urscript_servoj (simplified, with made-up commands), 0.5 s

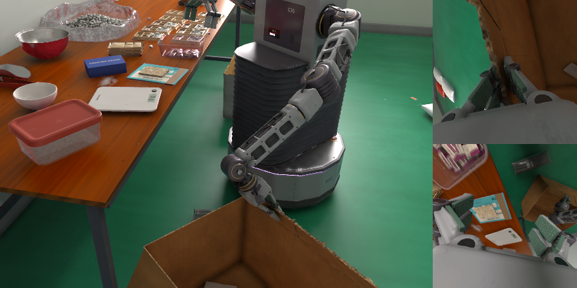R joints 128 35 -97 107 -73 90 -108, 505 -60 917, 30 0 -95, 0 100 0, 112. L joints 74 28 -114 40 86 -93 -83, 590 467 415, -46 42 -78, 86 -1 -51, 10. Torso joints 26. Camera 1419 1136 1359, -54 -64 -54, -77 64 1
right: servoj([2.2303, 0.6056, -1.6886, 1.8758, -1.2736, 1.5651, -1.8905])
right: rq_move(0)
left: servoj([1.2851, 0.4968, -1.9816, 0.6934, 1.4973, -1.6181, -1.4427])
left: rq_move(232)
set_torso([0.026])

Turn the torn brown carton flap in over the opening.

right: servoj([2.2304, 0.6065, -1.6883, 1.8765, -1.2735, 1.5648, -1.8903])
left: servoj([1.3097, 0.5538, -1.9810, 0.7995, 1.4709, -1.5793, -1.3773])
left: rq_move(141)
